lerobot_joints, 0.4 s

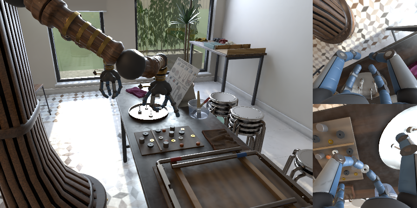R joints 28 57 -97 87 57 -83 27, 644 -28 118, 0 -1 -100, 80 59 0, 20, tips 0 -19 162, 121 0 174, 0 20 162, -124 0 173. L joints 85 60 -129 127 42 -82 -19, 397 289 109, 0 0 -100, -26 97 0, 40, tips 0 30 179, 30 0 179, 0 -30 179, -30 0 179. Torso joints 501. Base. Camera 307 -1192 685, 24 88 -40, 97 -26 1
{"right_j1.pos": 27.6, "right_j2.pos": 56.9, "right_j3.pos": -97.0, "right_j4.pos": 87.0, "right_j5.pos": 56.7, "right_j6.pos": -82.6, "right_j7.pos": 27.3, "right_grip.pos": 10, "right_thumb_x.pos": 0.0, "right_thumb_y.pos": -19.3, "right_thumb_z.pos": 162.3, "right_index_x.pos": 121.1, "right_index_y.pos": -0.4, "right_index_z.pos": 174.0, "right_middle_x.pos": 0.0, "right_middle_y.pos": 20.0, "right_middle_z.pos": 162.3, "right_ring_x.pos": -123.8, "right_ring_y.pos": 0.1, "right_ring_z.pos": 173.5, "left_j1.pos": 84.6, "left_j2.pos": 59.9, "left_j3.pos": -129.3, "left_j4.pos": 126.7, "left_j5.pos": 42.4, "left_j6.pos": -82.0, "left_j7.pos": -18.5, "left_grip.pos": 21, "left_thumb_x.pos": 0.0, "left_thumb_y.pos": 30.4, "left_thumb_z.pos": 179.0, "left_index_x.pos": 29.7, "left_index_y.pos": 0.0, "left_index_z.pos": 179.0, "left_middle_x.pos": 0.0, "left_middle_y.pos": -29.7, "left_middle_z.pos": 179.0, "left_ring_x.pos": -30.0, "left_ring_y.pos": 0.0, "left_ring_z.pos": 179.0, "t1.pos": 500.6, "forward.pos": 0.0, "left.pos": 0.0, "turn_left.pos": 0.0}

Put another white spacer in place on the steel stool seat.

{"right_j1.pos": 15.0, "right_j2.pos": 56.4, "right_j3.pos": -92.8, "right_j4.pos": 80.2, "right_j5.pos": 57.0, "right_j6.pos": -81.9, "right_j7.pos": 34.3, "right_grip.pos": 3, "right_thumb_x.pos": 0.0, "right_thumb_y.pos": -17.4, "right_thumb_z.pos": 160.3, "right_index_x.pos": 121.2, "right_index_y.pos": -0.4, "right_index_z.pos": 173.9, "right_middle_x.pos": 0.1, "right_middle_y.pos": 15.2, "right_middle_z.pos": 159.4, "right_ring_x.pos": -123.5, "right_ring_y.pos": 0.1, "right_ring_z.pos": 173.7, "left_j1.pos": 84.6, "left_j2.pos": 59.9, "left_j3.pos": -129.3, "left_j4.pos": 126.7, "left_j5.pos": 42.3, "left_j6.pos": -82.0, "left_j7.pos": -18.5, "left_grip.pos": 21, "left_thumb_x.pos": 0.0, "left_thumb_y.pos": 30.1, "left_thumb_z.pos": 179.2, "left_index_x.pos": 30.1, "left_index_y.pos": 0.0, "left_index_z.pos": 179.1, "left_middle_x.pos": 0.0, "left_middle_y.pos": -30.1, "left_middle_z.pos": 179.1, "left_ring_x.pos": -30.3, "left_ring_y.pos": 0.0, "left_ring_z.pos": 179.1, "t1.pos": 500.6, "forward.pos": 0.0, "left.pos": 0.1, "turn_left.pos": 0.0}
